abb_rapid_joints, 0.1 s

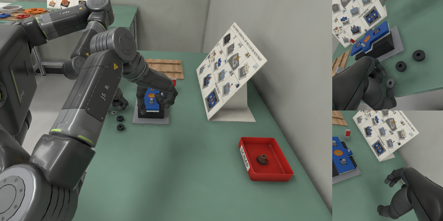R joints 95 56 -61 116 76 -88 41, 482 -210 187, 0 0 -100, 96 28 0, 56, tips 15 12 125, 24 82 125, 6 82 125, -10 40 66, -21 39 59. L joints 111 15 -112 132 55 -87 123, 363 15 7, 0 0 -100, -100 -2 0, 18, tips 17 -23 106, 17 -69 108, 6 -44 74, -10 -40 66, -21 -39 60. Torso joints 214. Base. Camera 378 -688 557, 22 76 -62, 97 -24 4
T_ROB_R: MoveAbsJ [95.1,56.3,-61.1,116.5,76.2,-87.6,41.4], vmax, fine, tool0;
T_ROB_R: g_MoveTo 55.5;
T_ROB_R: Set_thumb [14.7,11.5,124.6];
T_ROB_R: Set_index [23.9,82.2,125.3];
T_ROB_R: Set_middle [5.9,81.8,125.1];
T_ROB_R: Set_ring [-10.0,40.3,65.7];
T_ROB_R: Set_little [-21.2,39.4,59.2];
T_ROB_L: MoveAbsJ [110.7,15.2,-111.7,132.5,55.2,-86.9,123.5], vmax, fine, tool0;
T_ROB_L: g_MoveTo 18.3;
T_ROB_L: Set_thumb [16.5,-23.1,106.3];
T_ROB_L: Set_index [17.0,-68.8,107.9];
T_ROB_L: Set_middle [6.4,-44.1,74.3];
T_ROB_L: Set_ring [-9.9,-39.8,66.1];
T_ROB_L: Set_little [-21.3,-38.8,59.5];
Set_torso [213.8];
Set_base [0.0,0.0,0.0];

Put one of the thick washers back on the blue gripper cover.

T_ROB_R: g_MoveTo 55.7;
T_ROB_R: Set_thumb [14.6,11.5,124.5];
T_ROB_R: Set_index [23.8,82.6,125.2];
T_ROB_R: Set_middle [5.8,81.9,125.1];
T_ROB_R: Set_ring [-10.0,40.2,65.7];
T_ROB_R: Set_little [-20.9,39.5,59.3];
T_ROB_L: MoveAbsJ [109.2,14.8,-113.0,132.0,53.0,-86.8,124.2], vmax, fine, tool0;
T_ROB_L: g_MoveTo 18.1;
T_ROB_L: Set_thumb [17.0,-23.3,106.4];
T_ROB_L: Set_index [17.0,-70.0,107.7];
T_ROB_L: Set_middle [6.4,-44.2,74.4];
T_ROB_L: Set_ring [-9.9,-39.7,66.1];
T_ROB_L: Set_little [-21.3,-38.7,59.3];
Set_base [0.0,0.1,0.0];
